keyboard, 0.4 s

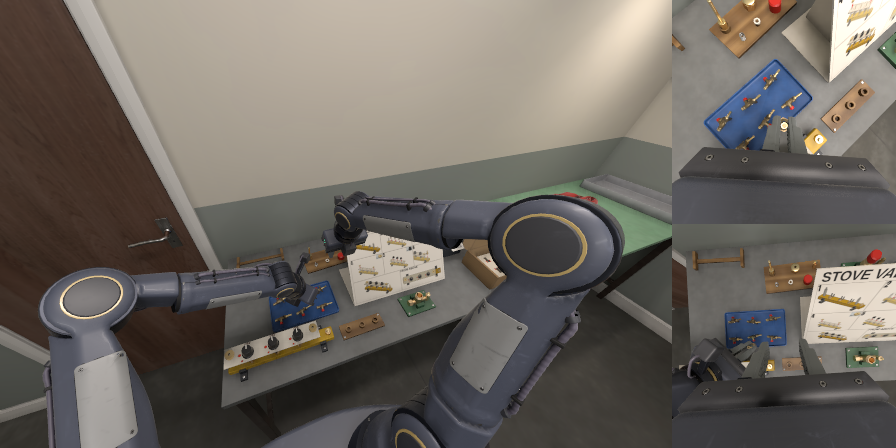R 9 486 475, -14 92 36, 94 0 35, 42. L -89 651 433, 22 89 39, 88 0 -48, 9. Base. Head -20 39. Camera 798, 0 63 78, 100 0 0

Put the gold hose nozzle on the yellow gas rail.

L> d48 f29 s55 e15 x9
